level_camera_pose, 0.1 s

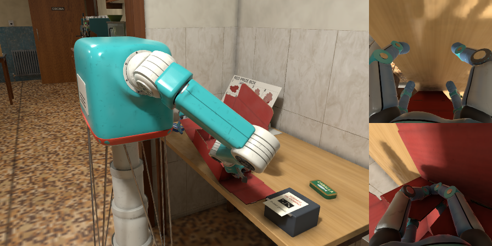R 227 577 1043, 48 67 56, -84 15 53, 0, tips 0 -5 121, 6 0 123, 0 8 122, -8 0 122. L 27 547 1420, 18 90 -40, 38 31 87, 86, tips 0 50 123, 49 0 123, 0 -50 123, -50 0 123. Base. Camera 607, 0 34 94, 100 1 0
R557644511548567556416515553000t500500500i500500500m500500500r500500500 L507637605518590460538531587086t500500500i500500500m500500500r500500500 B500500500

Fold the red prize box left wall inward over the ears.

R556646511554566553418524553000t500525479i462500461m500465465r535500466 L510635599517590460538531587086
